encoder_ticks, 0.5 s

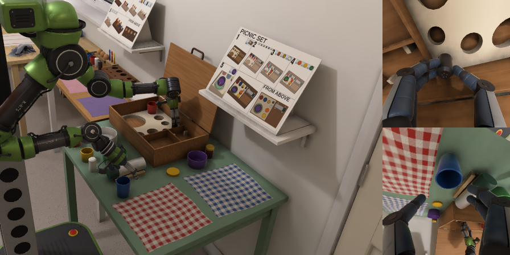R joints -1 -52 143 -36 -53 -95, 278 -249 111, 43 15 -89, -45 89 -6, 80, tips 0 -49 145, 12 48 146, -12 48 147. L joints -16 36 56 -39 -82 -88, 709 107 71, 15 -6 -99, 35 94 -1, 23, tips 0 20 145, 12 -20 146, -12 -21 146. Torso joints 618. Base. Camera -219 -1369 1027, 50 71 -49, 84 -53 9
2039,1453,3673,1644,1446,973,80,0,-49,145,12,48,146,-12,48,147,1863,2456,2687,1600,1118,1044,23,0,20,145,12,-20,146,-12,-21,146,618,0,0,2048

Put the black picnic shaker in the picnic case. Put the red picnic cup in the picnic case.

2039,1453,3673,1644,1446,972,80,0,-49,145,12,48,146,-12,48,146,1862,2457,2677,1599,1124,1051,9,0,17,145,12,-18,146,-12,-18,145,618,0,0,2048
